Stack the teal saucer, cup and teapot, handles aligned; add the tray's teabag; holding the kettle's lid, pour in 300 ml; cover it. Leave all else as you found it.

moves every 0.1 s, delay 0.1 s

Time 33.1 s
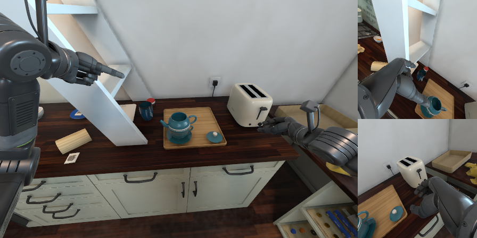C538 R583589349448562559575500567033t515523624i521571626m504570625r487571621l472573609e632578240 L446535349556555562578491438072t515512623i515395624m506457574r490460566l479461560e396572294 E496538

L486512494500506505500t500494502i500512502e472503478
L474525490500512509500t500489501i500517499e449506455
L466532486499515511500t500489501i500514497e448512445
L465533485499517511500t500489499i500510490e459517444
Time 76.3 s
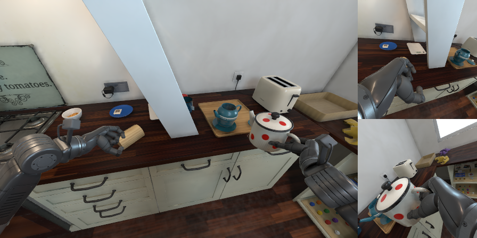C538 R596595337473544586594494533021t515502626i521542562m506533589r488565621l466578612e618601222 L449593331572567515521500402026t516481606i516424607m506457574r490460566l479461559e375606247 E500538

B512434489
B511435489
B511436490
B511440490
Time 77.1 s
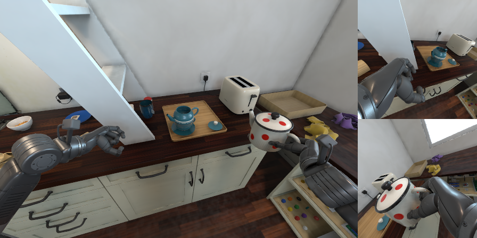C538 R596595337473544586594495533021t515502626i521542562m506533589r488565621l466578612e618601222 L449593331572568515521500402026t516481606i516424607m506457574r490460566l479461559e375606247 E500538

B509450491
B508453492
B508456493
B507460494
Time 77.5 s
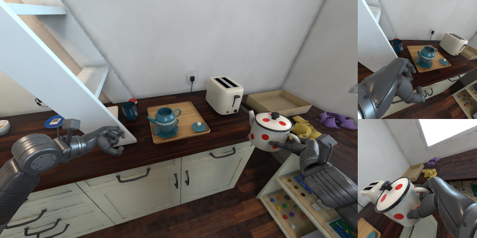C538 R596595337473544586594494533021t515502626i521542562m506533589r488565621l466578612e619601222 L449594331572568515521500402026t516481606i516424607m506457574r490460566l479461559e376606247 E500538

R497496499 B507463494
B506466494
B506470495
B505473496
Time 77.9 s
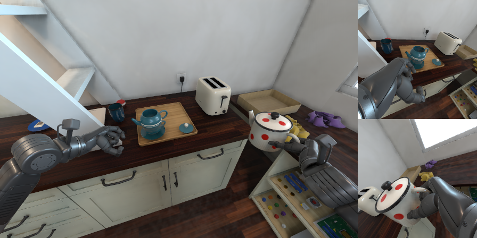C538 R596595337473544586594494533021t515502626i521542562m506533589r488565621l466578612e619601222 L449593331572567515521500402026t516481606i516424607m506457574r490460566l479461559e376606247 E500538

B504477497
B504480497
B503484497
B502488498
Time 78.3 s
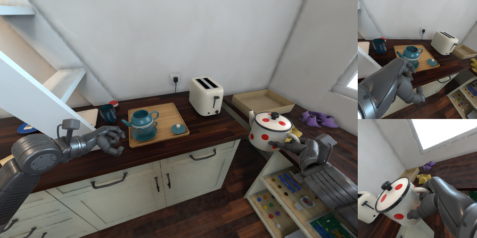C538 R596595337473544586594494533021t515502626i521542562m506533589r488565621l466578612e620601222 L449593331572567516521500402026t516481606i516424607m506457574r490460566l479461559e377606247 E500538

B502492499
B501495499
hold
hold
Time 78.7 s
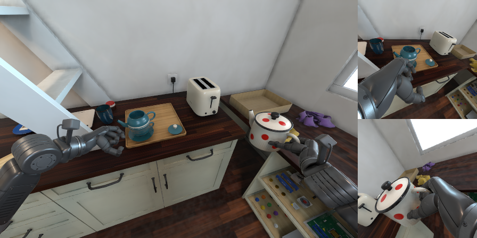C538 R596595337473544586594494533021t515502626i521542562m506533589r488565621l466578612e621601222 L449594331572567515521500402026t516481606i516424607m506457574r490460566l479461559e378606247 E500538

hold
R499497499 Lt500501501i500500502
Lt501504507i499494509
Lt502513515i498483516
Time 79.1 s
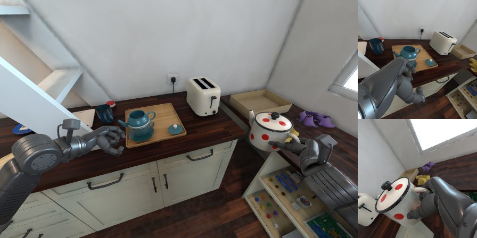C538 R596595337473544586594494533021t515502626i521542562m506533589r488565621l466578612e621601222 L449593331572567515521500402027t516482607i516424609m506457574r490460566l479461559e379606248 E500538

Lt498524516i499478514
Lt498525510i500479507
Lt499517503i501488501
Lt500507499i501494499
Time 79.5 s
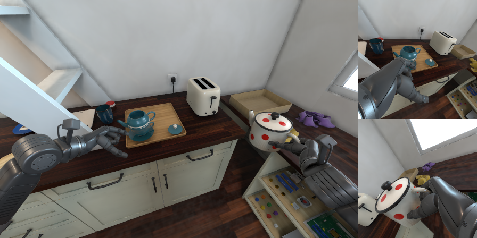C538 R596595337473544586594494533021t515502626i521542562m506533589r488565621l466578612e621601222 L449593331572567515521500402065t515507624i515397624m506457574r490460566l479461559e378606248 E500538

Lt500503499
hold
R492494504502498500500 Lt500493501i500504501
R477491514501494500500 Lt500486501i500509501
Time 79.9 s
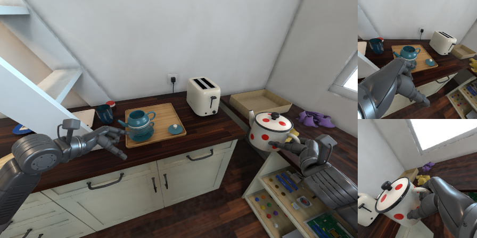C538 R596595337473544586594494533021t515502626i521542562m506533589r488565621l466578612e621601222 L449593331572567515521500402070t515512623i515397624m506457574r490460566l479461559e378606248 E500538

R464487522501491499500 Lt500486501i500512501
R459486526501490498500 Lt500490500
R459485526501490498500 L500493508t500493500
R459485525501490499500e489505545 L504479522499498499500t500491500i500505499
